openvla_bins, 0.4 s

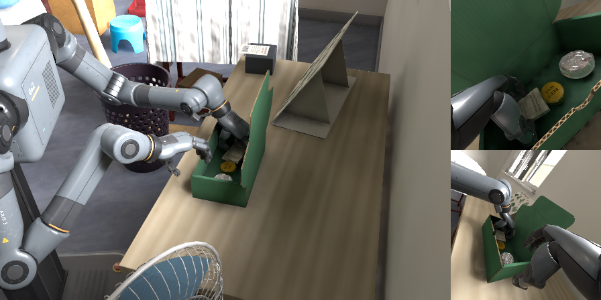R -95 31 1159, 30 59 75, 77 -61 17, 61, tips 17 8 124, 27 85 125, 6 85 125, -16 85 121. L 36 9 1393, 1 76 65, -90 -27 33, 31, tips 17 -14 111, 27 -78 111, 6 -45 63, -14 -43 56. Base. Camera 926, -2 -76 -64

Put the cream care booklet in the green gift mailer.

128 128 128 128 128 128 162 128 128 128 128 128 128 128 128 128 128 128 128 129 136 135 128 128 128 42 128 128 128 128 128 128 128 128 128 128 128 128 128 128 128
